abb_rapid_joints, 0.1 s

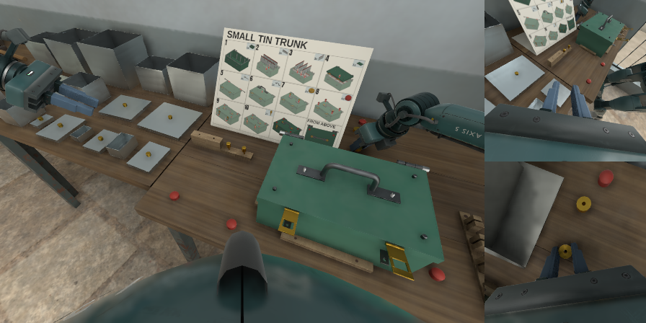R joints 75 56 -91 78 -100 52 10, 592 -359 817, 39 10 -92, 25 -97 0, 23. L joints 84 60 -82 57 141 -88 91, 538 352 998, 8 -82 -57, -100 -9 0, 24. Torso joints 359. Base. Head 0 48. Camera 108 0 1285, 67 0 -74, 0 -100 0
T_ROB_R: MoveAbsJ [75.2,55.6,-90.9,77.5,-99.9,52.0,10.4], vmax, fine, tool0;
T_ROB_R: g_MoveTo 23.3;
T_ROB_L: MoveAbsJ [83.7,59.7,-82.4,57.0,141.4,-88.0,91.4], vmax, fine, tool0;
T_ROB_L: g_MoveTo 23.6;
Set_torso [358.7];
Set_base [0.0,0.0,0.0];
Set_head [0.0,48.1];

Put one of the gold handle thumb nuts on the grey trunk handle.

T_ROB_R: g_MoveTo 0.0;
Set_head [0.1,48.0];
